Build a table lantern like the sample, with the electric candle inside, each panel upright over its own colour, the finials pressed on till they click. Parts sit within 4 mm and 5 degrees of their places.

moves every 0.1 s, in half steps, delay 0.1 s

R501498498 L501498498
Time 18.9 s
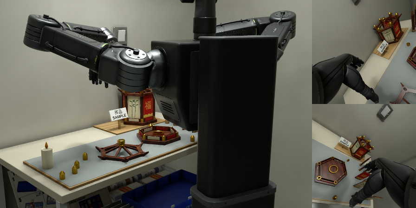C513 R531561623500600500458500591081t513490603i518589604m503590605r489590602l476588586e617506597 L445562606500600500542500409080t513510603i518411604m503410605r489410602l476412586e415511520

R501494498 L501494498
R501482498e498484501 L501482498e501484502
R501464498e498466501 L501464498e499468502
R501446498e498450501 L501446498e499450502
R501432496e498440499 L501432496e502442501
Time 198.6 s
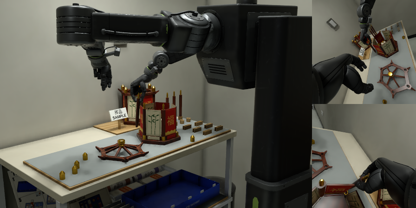C513 R477585638498599486403502526005t514525604i514549604m506536554r492534549l483530549e570516634 L452559572500600501491501400043t512489604i520433605m506433605r492466555l482467550e450505475

R460496510t501506498
R471498509
R482496504
hold
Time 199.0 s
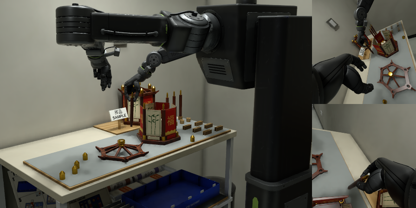C513 R471585639498599486403502526005t515525604i515549604m506536554r492534549l483530549e565519630 L452559573500600500491500400043t512489604i520433605m506433605r492466555l482467550e450505475

hold
hold
hold
hold
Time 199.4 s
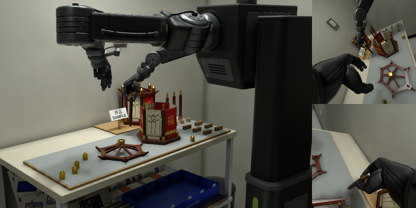C513 R470585639498599486403502526005t515525604i515549604m506536554r492534549l483530549e565519630 L452559573500600500491500400043t512489604i520433605m506433605r492466555l482467550e450505475

hold
R509490505502496501500
R517484515500490500500
R531484531500480500500
R545490547501472498500e524518513
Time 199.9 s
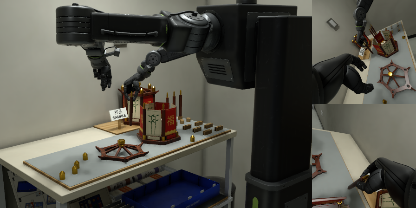C513 R471584641499599486403502523005t515525604i515549604m506536554r492534549l483530549e567519631 L452559572500600501491501400043t512489604i520433605m506433605r492466555l482467550e450505475

R558496561501462498500e526524511
R565498567501458498500
R570498564498454499500
R571498558499452498500
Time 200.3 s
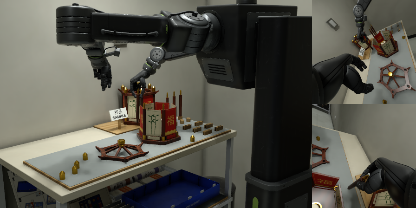C513 R480583651503599487400503503005t515525604i515549604m506536554r492534549l483530549e571523633 L452559573500600500491500400043t512489604i520433605m506433605r492466555l482467550e450506475

R576500549499452498500
R579500538501452498500
R585500525501454498500
R588498513501452498500
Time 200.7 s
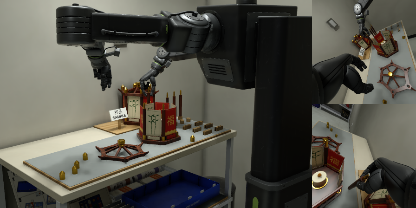C513 R494583659507599488404504474005t515525604i515549604m506536554r492534549l483530549e574526634 L452559573500600500491501400043t512489604i520433605m506433605r492466555l482467550e450506475

R591498500501452498500e544496520
R592498487501452496500
R591500477501454496500
R586500473501454496500
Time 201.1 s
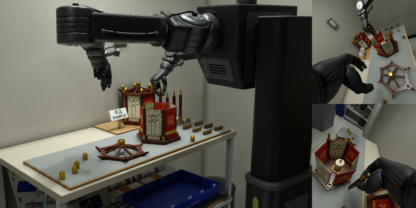C513 R508583658511599491414505449005t515525604i515549604m506536554r492534549l483530549e584525638 L452559573500600500491501400043t512489604i520433605m506433605r492466555l482467550e450505475

R575500475501456496500
R563502480501460498500e531494508
R555506481501472498500e528488510
R548508484e533490509
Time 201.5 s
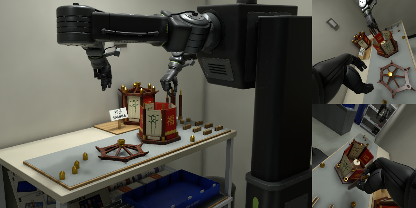C513 R518583655513599495426506433005t515525604i515549604m506536554r492534549l483530549e591524640 L453559573500600500491500400043t512489604i520433605m506433605r492466555l482467550e450505475

R535508486e525492507
Re512498503
hold
hold
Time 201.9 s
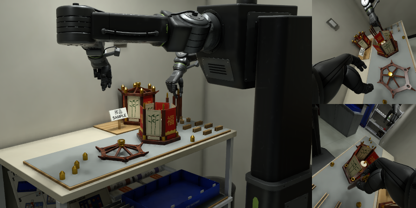C513 R523585654514599495429507430005t515525604i515549604m506536554r492534549l483530549e595523641 L453559573500600500491500400043t512489604i520433605m506433605r492466555l482467550e450505475

hold
hold
R502498499
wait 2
R494500490499500502500
R486502482
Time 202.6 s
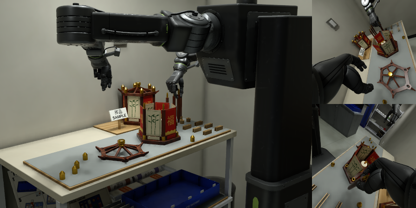C513 R522585653514599495429507430005t515525604i515549604m506536554r492534549l483530549e595523641 L453559573500600500491500400043t512489604i520433605m506433605r492466555l482467550e450505475

R475504470
R469504467499500502500
R468504465
R471502468
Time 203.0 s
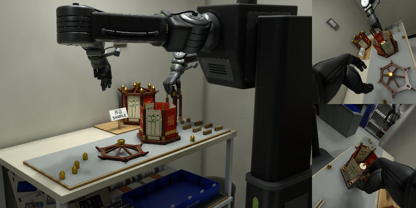C513 R518586649514599495429506430005t515525604i515549604m506536554r492534549l483530549e592524640 L452559573500600500491500400043t512489604i520433605m506433605r492466555l482467550e450505475

R480502476
R488502484
R494504490
R498504493
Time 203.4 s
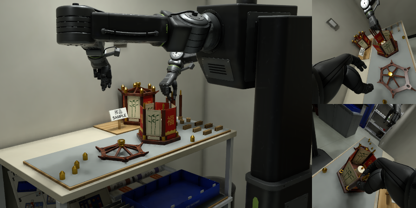C513 R515586645513599495429506430005t515525604i515549604m506536554r492534549l483530549e591525640 L452559573500600500491500400043t512489604i520433605m506433605r492466555l482467550e450505475

R501508496
R502510499
R502514499
R502518499
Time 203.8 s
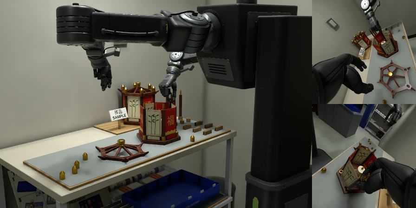C513 R514588645513599495429506430005t515525604i515549604m506536554r492534549l483530549e590526639 L452559573500600500491500400043t512489604i520433605m506433605r492466555l482467550e450505475

R502520499
R504518499
R504512499
R502508499
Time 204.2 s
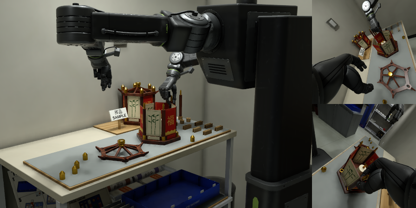C513 R514591645513599495429506430005t515525604i515549604m506536554r492534549l483530549e590527639 L452559573500600500491500400043t512489604i520433605m506433605r492466555l482467550e450505475

R502504499
hold
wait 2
Rt500503499i500497499
Rt501500500i500499500
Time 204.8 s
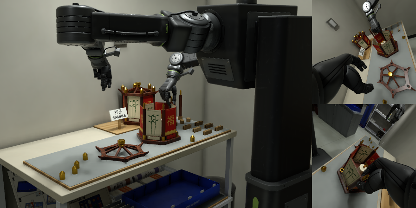C513 R514592645513599495429506430005t515525604i514549604m506536554r492534549l483530549e589528639 L452559573500600500491500400043t512489604i520433605m506433605r492466555l482467550e450505475

Rt500499500i500501500
Rt500498500i500502500
Rt500498500i500502500
Rt500497500i500503500
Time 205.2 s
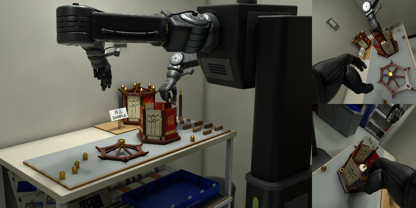C513 R514592645513599495429506430008t515523604i514551604m506536554r492534549l483530549e589528639 L452559573500600500491500400043t512489604i520433605m506433605r492466555l482467550e450505475

Rt499497500i500506500m500500503r500500502l500501500
Rt498497500i499506500m500500505r500500503l500502501
Ri499505501m500500505r500499503l500502501
Ri499503501m499500505r500500502
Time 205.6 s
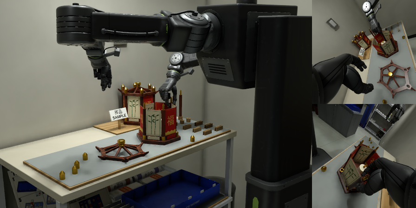C513 R514592645513599495429506430015t514520604i514558605m506536558r492533552l482531550e589528639 L452559573500600500491500400043t512489604i520433605m506433605r492466555l482467550e450505475

Rr500500502l500501500
Rl500501500
R502488499m500500501r500500502
R502468499e501480504
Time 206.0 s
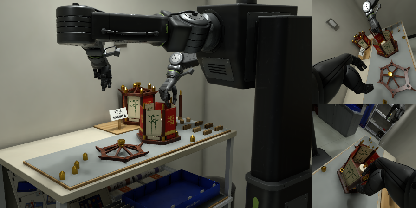C513 R514592645513599495429506430016t513519604i513559606m505536561r492533554l482532550e589528639 L452559573500600500491500400043t512489604i520433605m506433605r492466555l482467550e450505475

R500448500500502500500e502472507
R496438499500504500500e500464508
R490444497500514500500
R486458498501526502500
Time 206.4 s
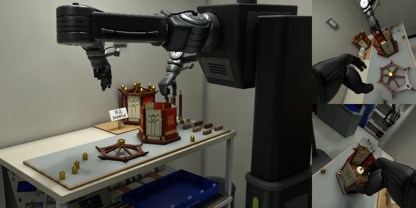C513 R513582645513599494426506433016t513519604i513559606m505536562r492533555l482532550e591523640 L452559573500600500491500400043t512489604i520433605m506433605r492466555l482467550e450505475

R484476498503538503500
R482486497503544503500
R480492497503548503500
R476494496505550503500
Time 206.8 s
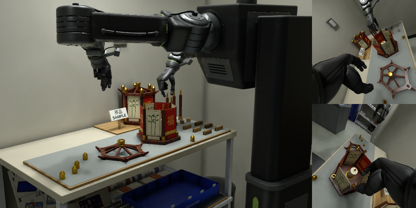C513 R510580645511599494414506450016t513519604i513559606m505536562r492533555l482532550e594520641 L452559573500600500491500400043t512489604i520433605m506433605r492466555l482467550e450505475

R474494497505550503500
R474496497505550503500e503474503
R474496495503550503500
R474496497505550503500
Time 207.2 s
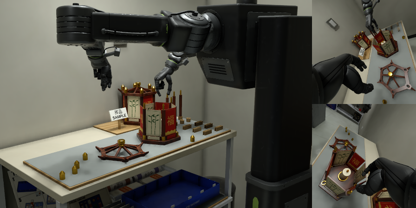C513 R505580645508600494402506480016t513519604i513559606m505536562r492533555l482532550e595516642 L452559573500600500491500400043t512489604i520433605m506433605r492466555l482467550e450506475

R474494495505550503500
R474496495505550503500
R474496495503550503500
R474496495503550503500
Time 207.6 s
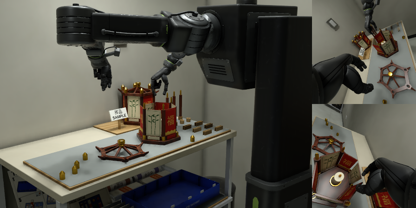C513 R500579644505600495400505508016t513519604i513559606m505536562r492533555l482532550e593511642 L452559573500600500491500400043t512489604i520433605m506433605r492466555l482467550e450506475

R476496496505550503500
R478496496506550502500
R478496496505550503500
R480496497505552503500e465490491
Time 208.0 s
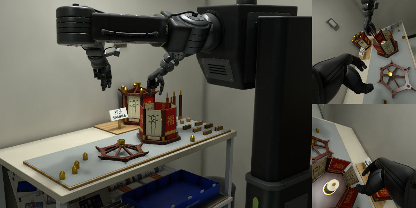C513 R496579644503600496406504535016t513519604i513559606m505536562r492533555l482532550e588508641 L452559573500600500491500400043t512489604i520433605m506433605r492466555l482467550e450506475

R480496497505552503500
R482496497505552503500
R485498496505550503500
R486498496505546503500
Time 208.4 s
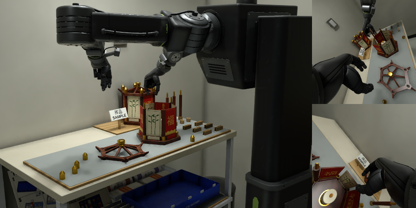C513 R493579644501600498418502557016t513519604i513559606m505536562r492533555l482532550e583507639 L452559573500600500491500400043t512489604i520433605m506433605r492466555l482467550e450505475

R484502498504538501500
R476506498502524501500
R476508498
R482506497
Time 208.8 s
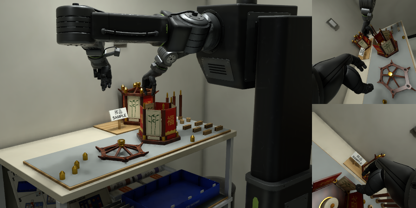C513 R489579643500600499429501570016t513519604i513559606m505536562r492533555l482532550e577509637 L452559573500600500491500400043t512489604i520433605m506433605r492466555l482467550e450505476

R494502498502502501500
hold
hold
hold
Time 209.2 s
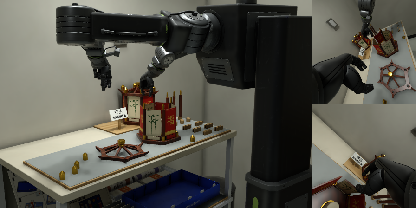C513 R488580643500600500430500571016t513519604i513559606m505536562r492533555l482532550e576510637 L452559573500600500491500400043t512489604i520433605m506433605r492466555l482467550e450505476

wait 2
R502516499
R504532499e493512496
R504546501
R504548501
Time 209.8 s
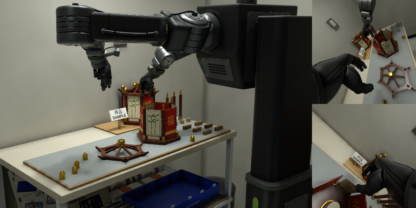C513 R488583643500600500430500571016t513519604i513559606m505536562r492533555l482532550e575511636 L452559573500600500491501400043t512489604i520433605m506433605r492466555l482467550e450505476

R502546501
R502542499
R502528499
hold
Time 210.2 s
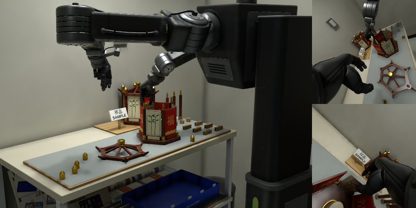C513 R488590643500600500430500571016t513519604i513559606m505536562r492533555l482532550e574516635 L452559573500600500491500400043t512489604i520433605m506433605r492466555l482467550e450505476

hold
hold
hold
Rt499504501i502498500
Rt499505500i502495499
